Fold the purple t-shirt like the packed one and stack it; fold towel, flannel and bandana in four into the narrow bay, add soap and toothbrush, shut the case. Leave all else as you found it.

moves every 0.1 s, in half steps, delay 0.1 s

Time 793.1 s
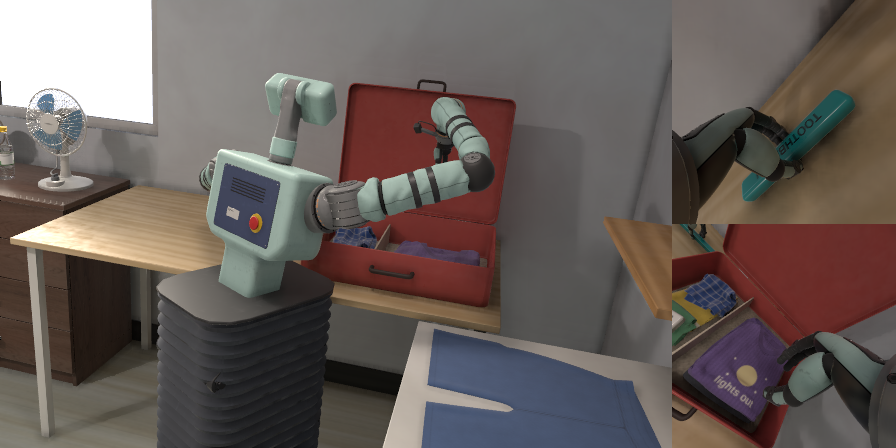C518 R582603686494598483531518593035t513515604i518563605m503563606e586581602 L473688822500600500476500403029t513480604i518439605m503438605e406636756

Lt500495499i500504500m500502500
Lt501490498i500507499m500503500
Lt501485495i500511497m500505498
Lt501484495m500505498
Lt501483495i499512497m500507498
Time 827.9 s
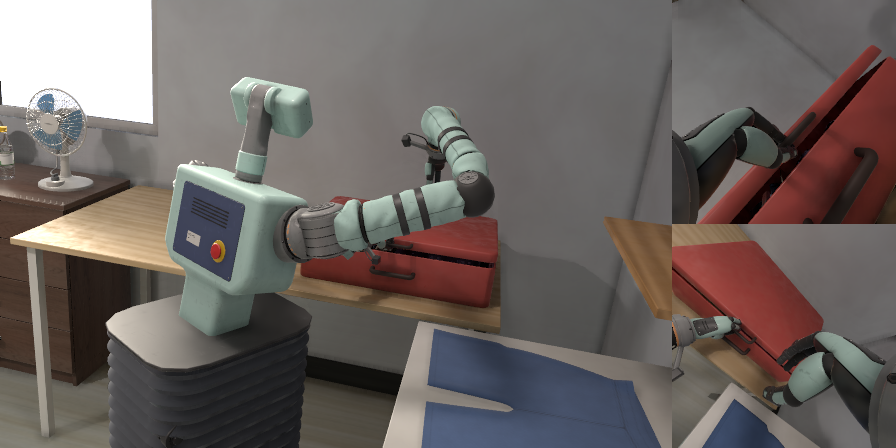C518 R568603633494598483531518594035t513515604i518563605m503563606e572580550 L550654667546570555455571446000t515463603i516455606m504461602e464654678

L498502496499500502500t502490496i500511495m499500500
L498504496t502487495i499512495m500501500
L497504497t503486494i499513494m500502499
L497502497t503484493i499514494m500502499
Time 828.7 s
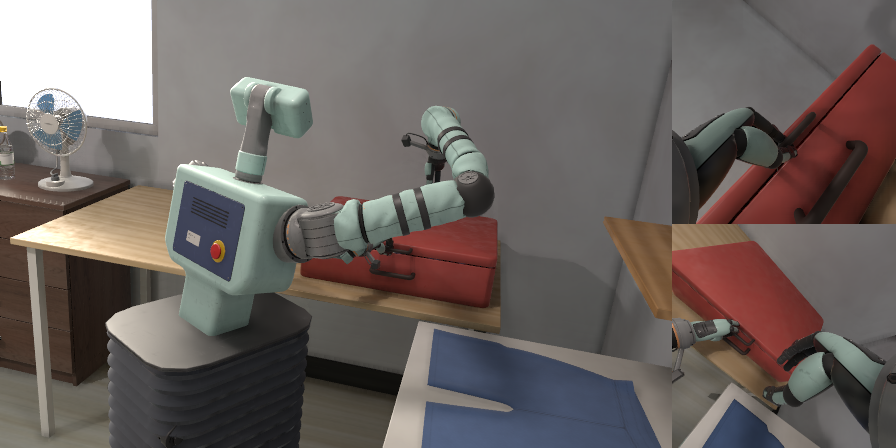C518 R568603633494598483531518594035t513515604i518563605m503563606e572580550 L550658666545571554455571446000t515463603i515456605m504462602e463655678

L497504497t503490496i501511495e503496503
L497504497t503488495i500513494m500501499e502496504
L497506497t499486494i499515494e502498501
L498508496t500485493i497517492m500502499
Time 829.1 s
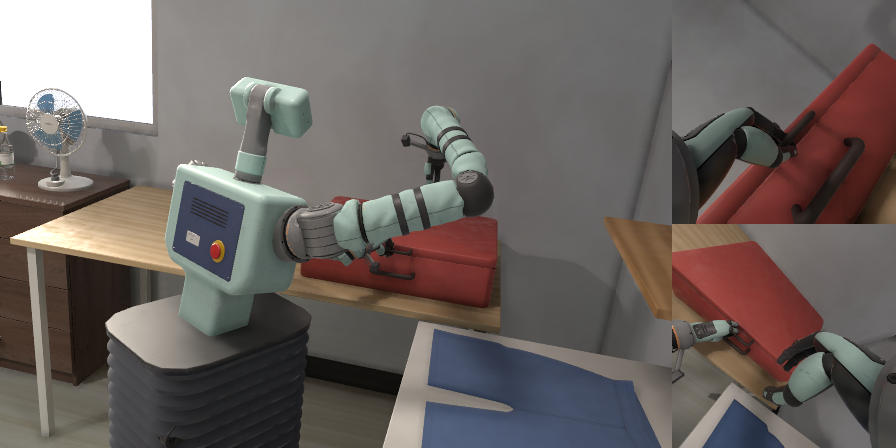C518 R567603633494598483531518594035t513515604i518563605m503563606e572580550 L550659666545571555455571446000t516462603i519455605m504461603e463655678

L500496497i495518491
Lt501488494i493519490
Li496519491
L497496497i498518492
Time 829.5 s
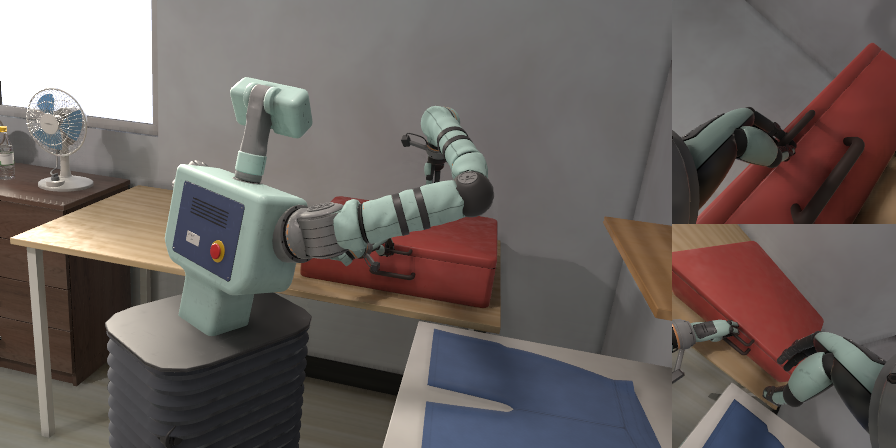C518 R568604633494598483531518594035t513515604i518563605m503563606e572580550 L550659666545571554455571445000t514460602i518455605m504462602e463655678

hold
L497496497500500500500t504488494
L498496496t503491496i498513494
L497496495t501497499i499504499
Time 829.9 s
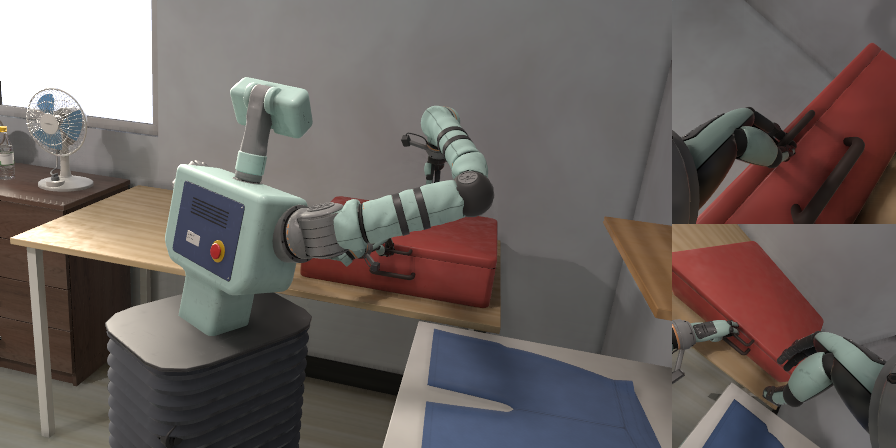C518 R567603634494598483531518594035t513515604i518563605m503563606e572580550 L550659667545571554455571445000t514460602i519455606m504462602e463655678

Lt500501500i500499500m500499500
L497498495i501499500m500498500
L495498493i500502499m500499500
Li500502499m500499500
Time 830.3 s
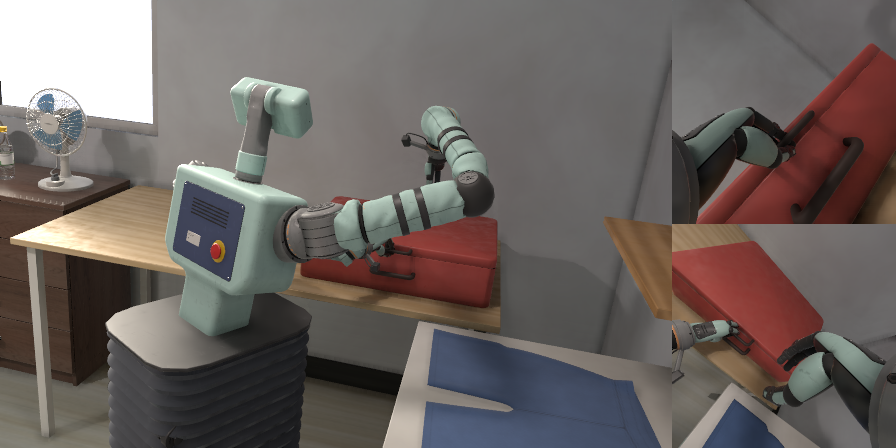C518 R568603633494598483531518594035t513515604i518563605m503563606e572580550 L550659666545571554455571445000t514461602i518451606m504462602e463655678

L495498496t499504501i500500499m500496501
L495500496t499512502i500493499m500490502
Lt499507501i500499498m500492502
L495498496t499511501i500495498m500489502
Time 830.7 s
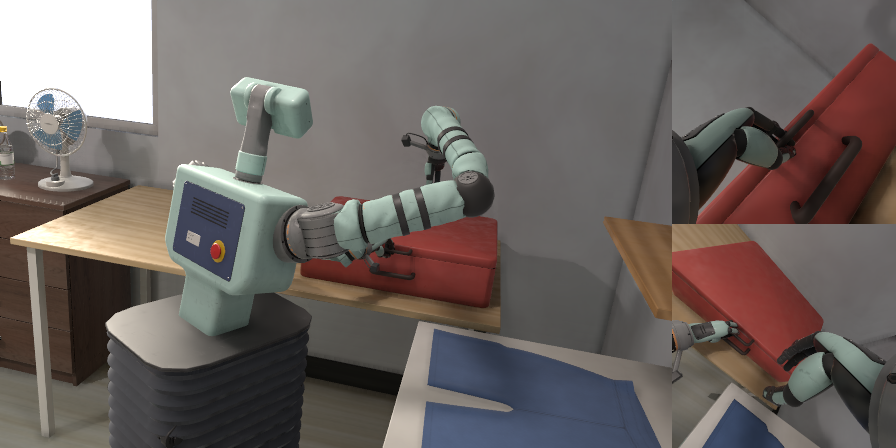C518 R568603633494598483531518594035t513515604i518563605m503563606e572580550 L550659666545571554455571445000t514464603i518449606m504458603e463656677

Lt499506501i500499500
L496498499t499511501i499493500m500490501
L496498499t500506501i499497501m500495501
L497498497t500510500i500493500m500491500
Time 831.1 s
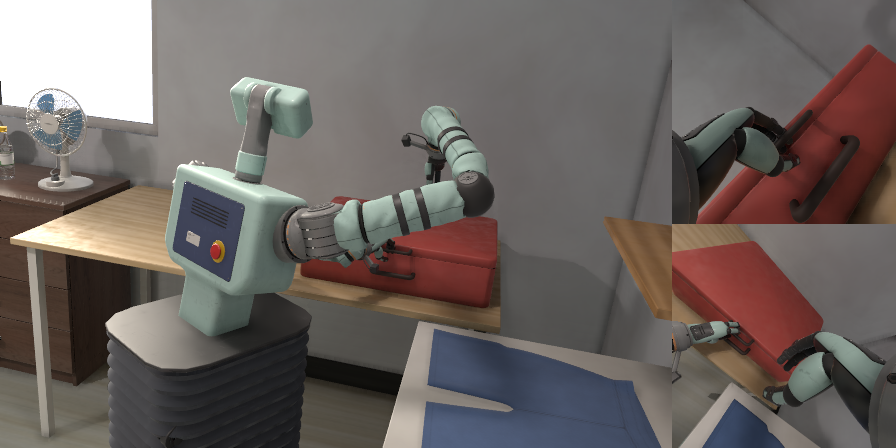C518 R568603633494598483531518594035t513515604i518563605m503563606e572580550 L549659665545571554455571445016t513474604i518445605m504447605e463656677

L497498497t500504500i500499500m500497500
L496498499t500508500i500494500m500492500
L496498499t500506500i500494500m500493500
L496498499
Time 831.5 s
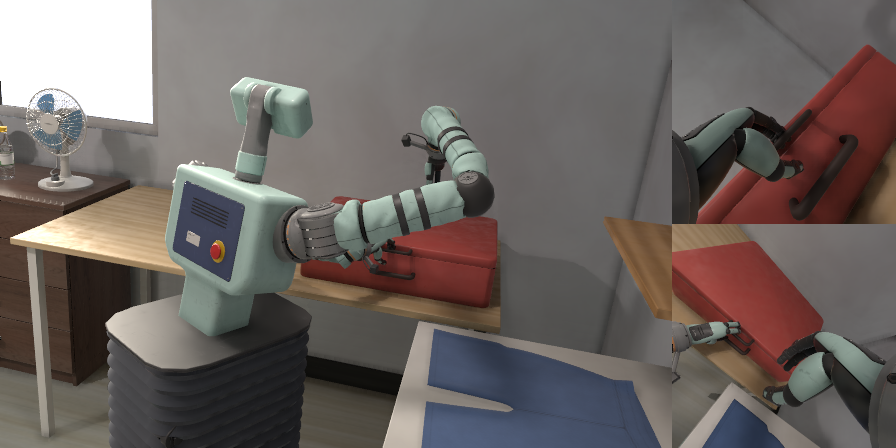C518 R568603633494598483531518594035t513515604i518563605m503563606e572580550 L549660665545571554455571445030t513482604i518440605m504440605e462656677

hold
Lm500496501
Lm500496501
Lt500501500m499495501
L496492499
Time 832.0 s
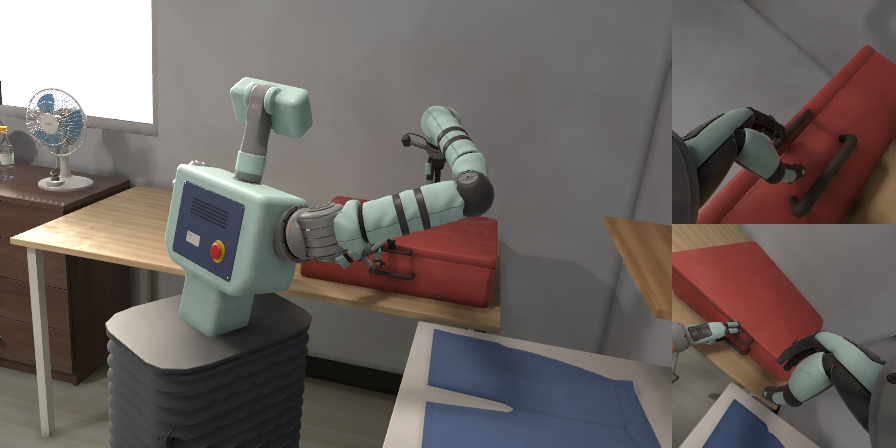C518 R568603633494598483531518594035t513515604i518563605m503563606e572580550 L549660664545571554455571446040t513487604i518434605m504435605e462657677

L494488498
L493488499i500499500m500496500
L491488498
L493488496t500501500i500499500m500497500
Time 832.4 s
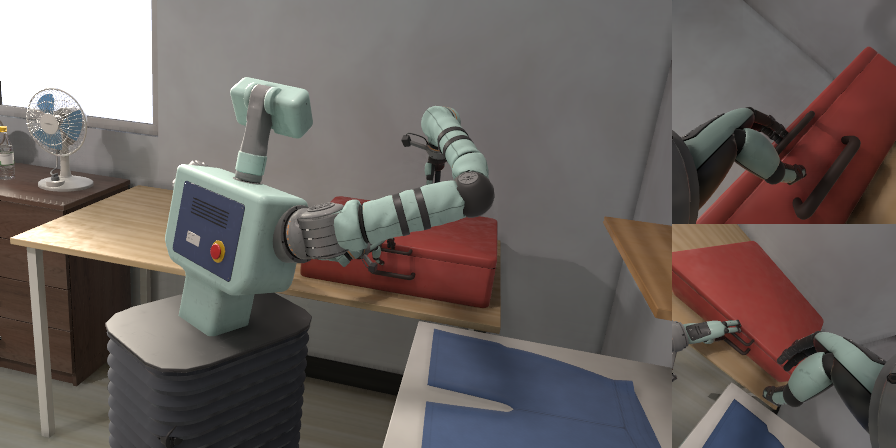C518 R568603633494598483531518594035t513515604i518563605m503563606e572580550 L548658664545571554455571445042t512488604i518434605m503432605e462657676

L494488495m500499500
L494488495m500502500
L494486495t500502500i500499500m500502500
L493486496
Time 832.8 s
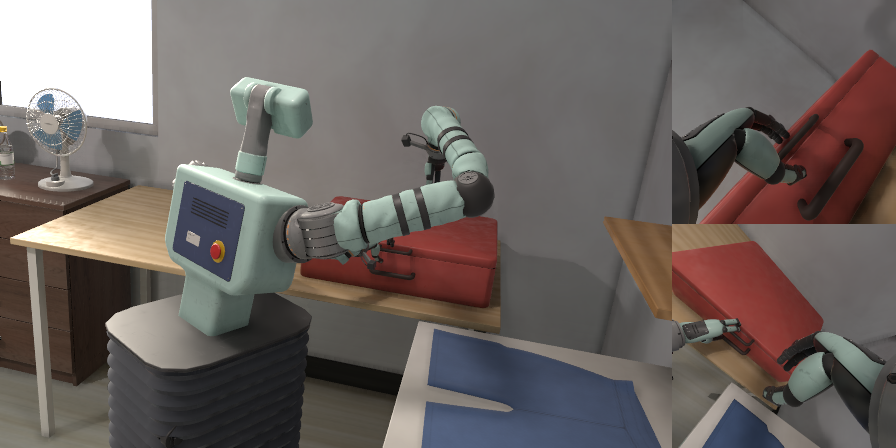C518 R568603633494598483531518594035t513515604i518563605m503563606e572580550 L547656663545571554455571445044t512488604i518433605m503431605e462657676

L493488496t500501500
L492490494t500501500i500498500m500499500
L492488494
L494488495i500499500
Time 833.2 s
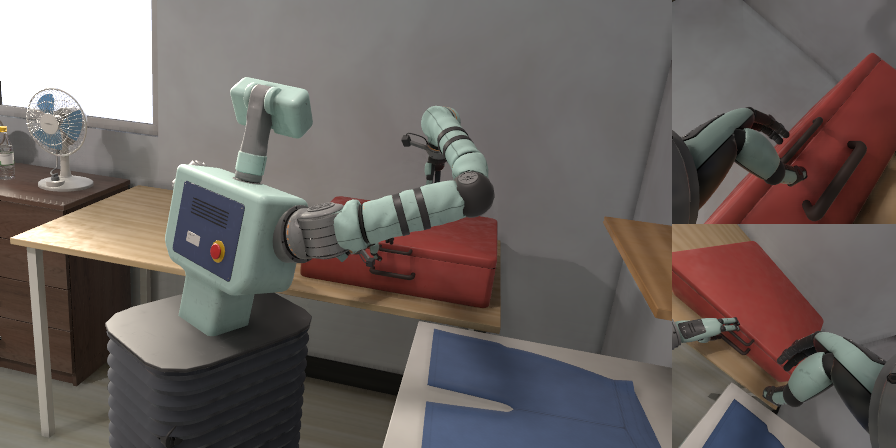C518 R568603633494598483531518594035t513515604i518563605m503563606e572580550 L546654662545571554455571445046t512490604i518432605m503431605e462658675

L494488495t500501500i500499500m500499500
L494488495
L494488495
L493490496
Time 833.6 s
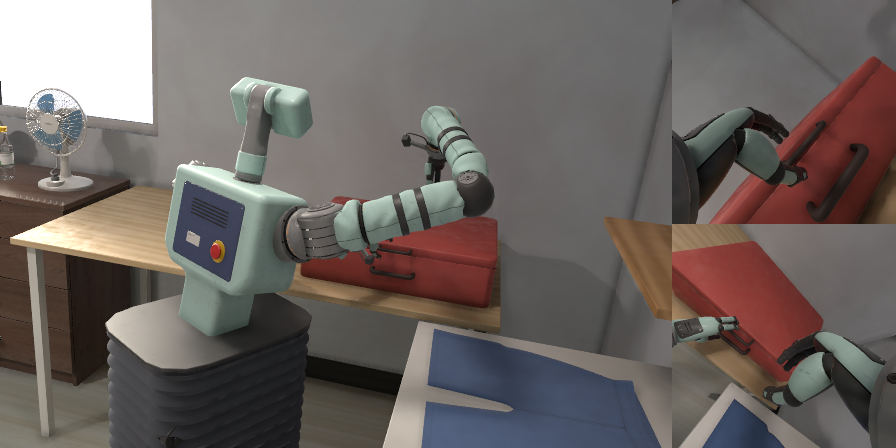C518 R568603633494598483531518594035t513515604i518563605m503563606e572580550 L545652661545571554455571445048t512490604i518430605m503430605e463658674

L494492498
hold
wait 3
L499498502
L500496503e504490508
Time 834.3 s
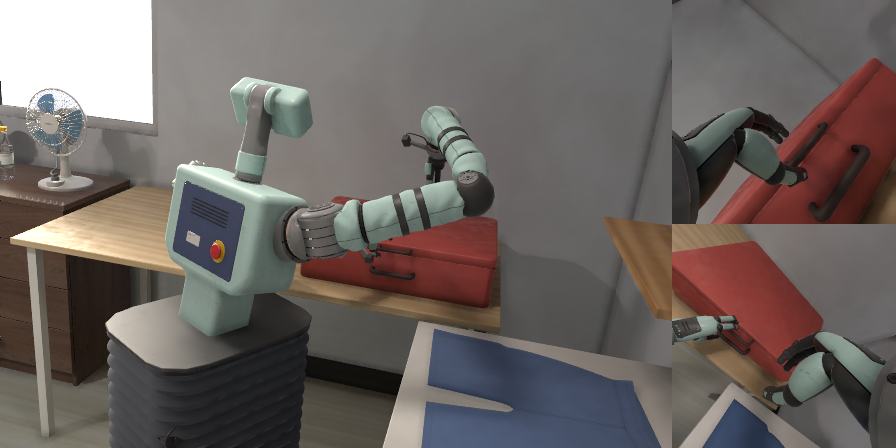C518 R568603633494598483531518594035t513515604i518563605m503563606e572580550 L545651660545571554455571445048t512491604i518430605m503430605e463658674

hold
hold
Rt500498500i500501500m500502500 L485482496497502500500t500502500i500499500m500499500
Rt500497500i500503500m500503500 L474466491496504502500t500503500i500498500m500498500
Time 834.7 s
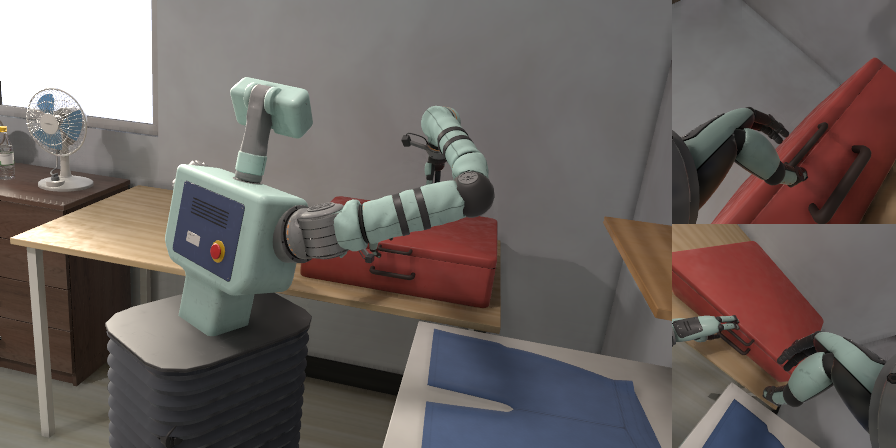C518 R568603633494598483531518594035t513515604i518563605m503563606e572580550 L545651661545571554455571445048t512491604i518430605m503430605e463657675

Rt500494500i500506500m500506500 L469464490t500505500i500496500m500496500
Rt500498500i500502500m500502500 L469464490497502503500t500502500i500498500m500498500
Rt500494500i500506500m500506500 L469462490497502503500t500505500i500495500m500495500
Rt500498500i500502500m500502500 L470464493496502502500t500502500i500498500m500498500e502504494
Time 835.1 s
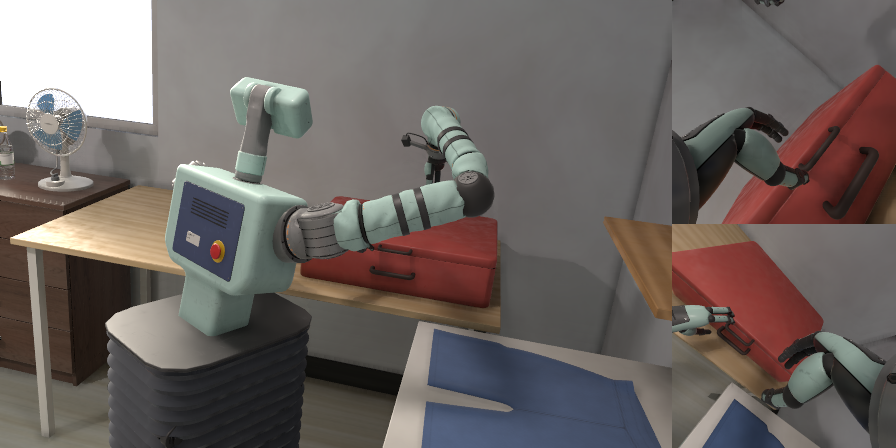C518 R568603633494598483531518594044t513511604i518567605m503568606e572580550 L539644659545573551452568445054t512494604i518427605m503427605e462659673

Rt500493500i500507500m500507500 L468464497495504503500t500505500i500495500m500495500
Rt500498500i500501500m500501500 L466464503495504506500t500502500i500498500m500498500
Rt500493500i500506500m500506500 L464464506495502506500t500505500i500495500m500495500
Rt500498500i500502500m500502500 L464464506495502506500t500502500i500498500m500498500
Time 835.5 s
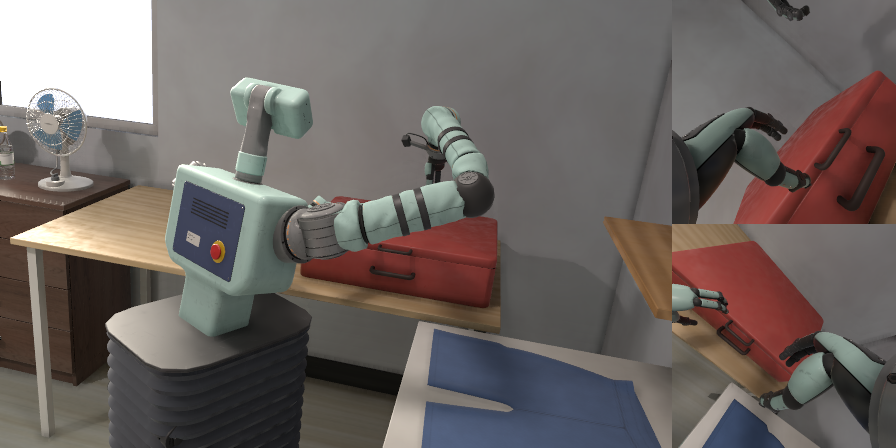C518 R568603633494598483531518594054t512506604i518573605m503573606e572580550 L533637658544576547448564444063t512498604i518423605m503423605e462661671

Rt500493500i500507500m500507500 L465464508495502506500t500505500i500496500m500495500
Rt500498500i500502500m500502500 L465464508495502506500t501502500m500498500
Rt500493500i499506500m500506500 L464466506493502505500t501504500i500496500m500496500e513504469
Rt500497500i499503500m500503500 L465466505493502505500e516500469
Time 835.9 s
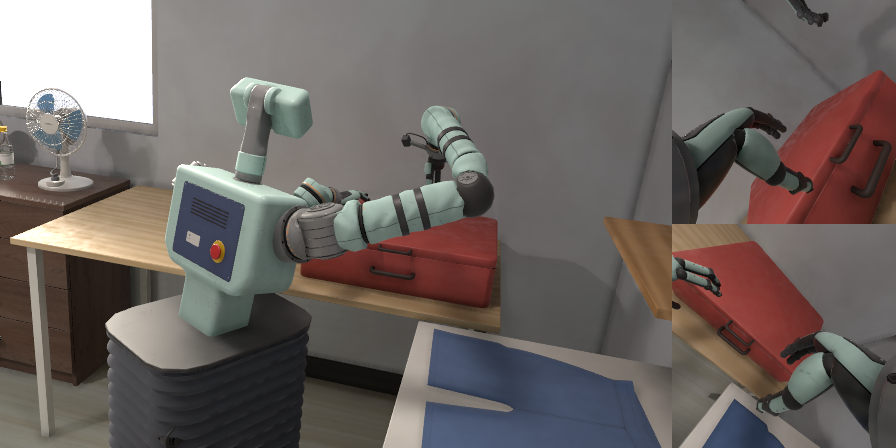C518 R568603633494598483531518594064t512501605i518578606m503578606e572580550 L525629659541581542444559442071t512503604i518419605m503419605e464664664

Rt500494500i500506500m500507500 L466464506495502506500t500504500i500496500m500496500e519496464
Rt500497500i500503500m500503500 L464464506495502506500i500498500
Rt500494499i500505499m500506499 L464466506495502506500t500503500i500497500m500496500
L473474504496502505500
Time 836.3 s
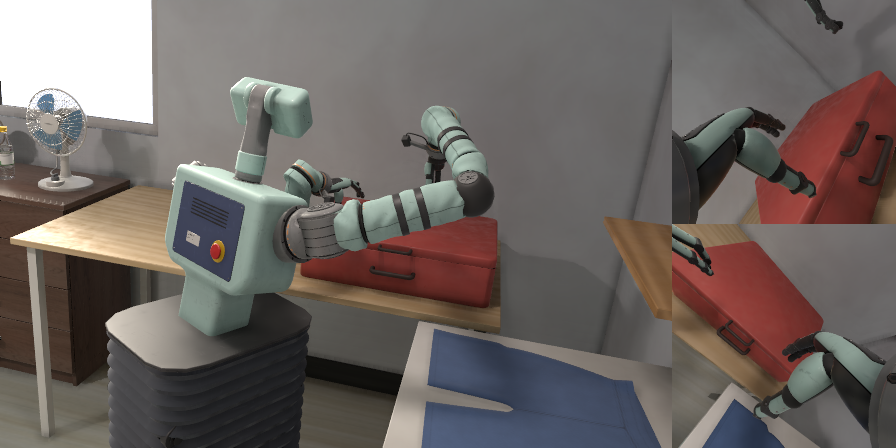C518 R568603633494598483531518594076t512495605i518584606m503583606e572580550 L518622660539585537440553441080t513507604i518414605m503415605e468664655

L485486503497500503500
Ri500501500 Lt500501500
L497498500
hold
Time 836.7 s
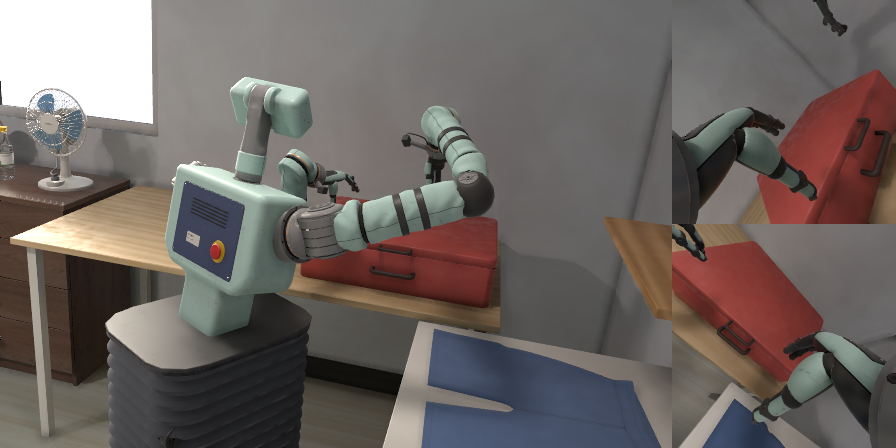C518 R568603633494598483531518594081t512492604i518587605m503587605e572580550 L514619661537587534438550440081t513508604i518413605m503413605e471663646

hold
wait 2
R494496501
hold
hold
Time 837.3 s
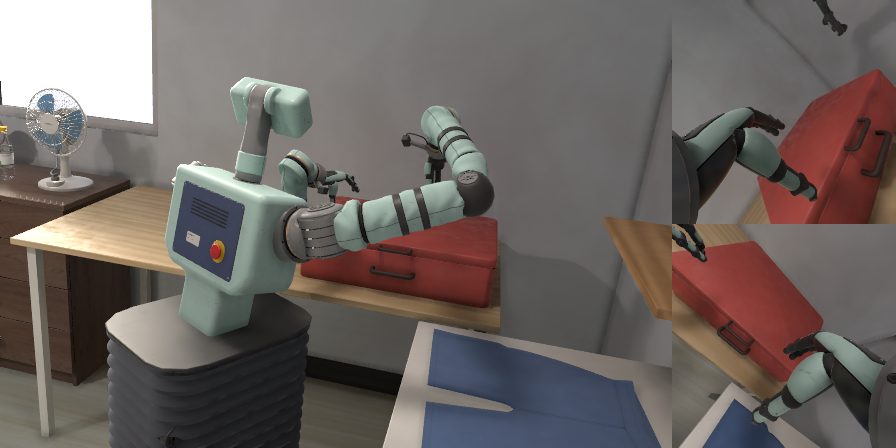C518 R567603633494598483531518594081t512491604i518587605m503587605e572580550 L515619661537586535438550440081t513509604i518413605m503412605e471663646

hold
hold
hold
hold
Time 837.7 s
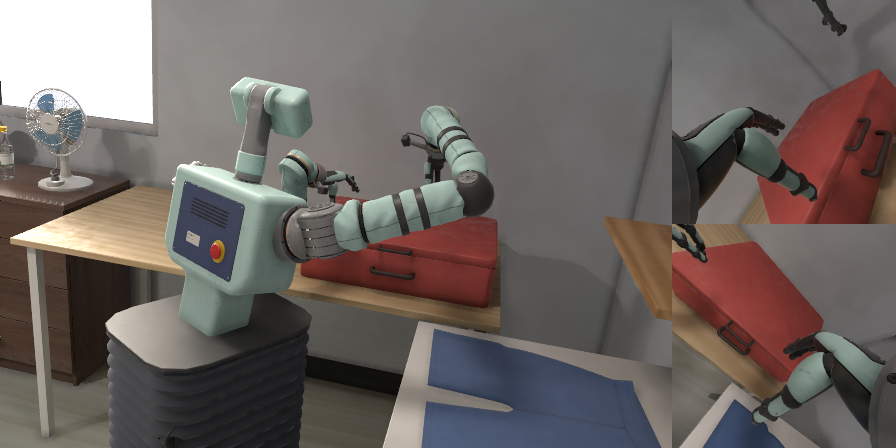C518 R567603633494598483531518594081t512491604i518587605m503587605e572580550 L515619661537586535438550440081t513509604i518413605m503412605e471663646

hold
hold
hold
hold
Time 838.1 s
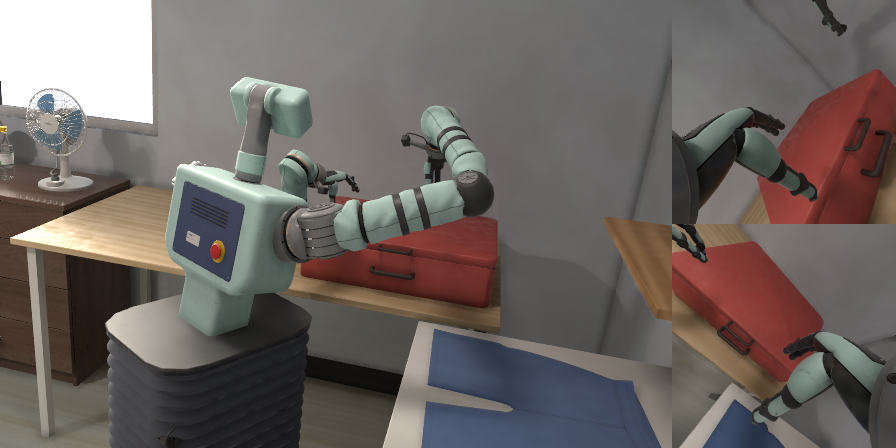C518 R567603633494598483531518594081t512491604i518587605m503587605e572580550 L515619661537586535438550440081t513509604i518413605m503412605e471663646

done
